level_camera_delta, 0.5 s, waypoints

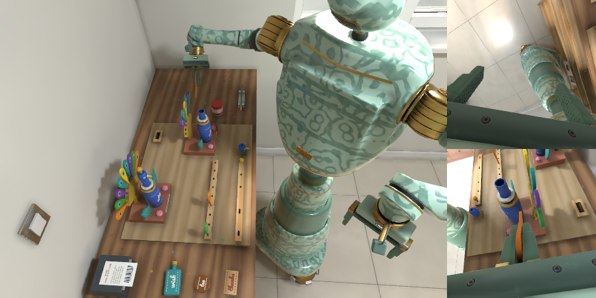R -165 882 1024, -5 65 -76, -100 0 6, 6. L 322 739 270, 0 100 0, -70 0 71, 110. Base. Camera 1126, -4 80 60, 100 5 0

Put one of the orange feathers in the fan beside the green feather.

R466568494490501501501 L500501499500500500500 B500500500
